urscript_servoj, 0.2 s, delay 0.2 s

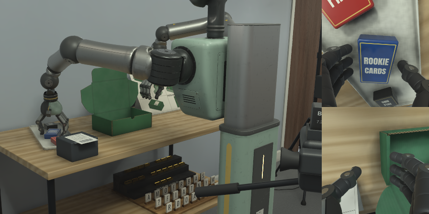R joints 120 34 -121 95 -64 28 63, 574 -170 904, 1 18 -98, 0 98 18, 48, tips 0 -33 145, 23 32 147, 0 32 147, -23 32 147. L joints 101 28 -126 58 -60 25 -7, 699 307 786, 10 -7 -99, 66 75 1, 76, tips 0 48 145, 23 -46 147, 0 -46 147, -23 -47 147. Torso joints 612. Base. Camera -892 1175 1302, 70 -68 -22, -69 -72 1
servoj([2.0931, 0.5892, -2.1161, 1.6664, -1.1107, 0.4814, 1.0987]) # right
rq_move(158) # right
set_thumb([0.000, -0.033, 0.145]) # right
set_index([0.023, 0.032, 0.147]) # right
set_middle([0.000, 0.032, 0.147]) # right
set_ring([-0.023, 0.032, 0.147]) # right
servoj([1.7696, 0.4908, -2.2020, 1.0139, -1.0551, 0.4302, -0.1211]) # left
rq_move(100) # left
set_thumb([0.000, 0.048, 0.145]) # left
set_index([0.023, -0.046, 0.147]) # left
set_middle([0.000, -0.046, 0.147]) # left
set_ring([-0.023, -0.047, 0.147]) # left
set_torso([0.612])
set_base([0.000, 0.000, 0.0000])

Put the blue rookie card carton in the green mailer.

rq_move(157) # right
set_thumb([0.000, -0.034, 0.145]) # right
set_ring([-0.023, 0.033, 0.147]) # right
servoj([1.7704, 0.4928, -2.2016, 1.0178, -1.0554, 0.4285, -0.1203]) # left
rq_move(139) # left
set_thumb([0.000, 0.038, 0.145]) # left
set_index([0.023, -0.034, 0.147]) # left
set_middle([0.000, -0.035, 0.147]) # left
set_ring([-0.023, -0.034, 0.147]) # left
set_base([0.000, 0.000, 0.0002])
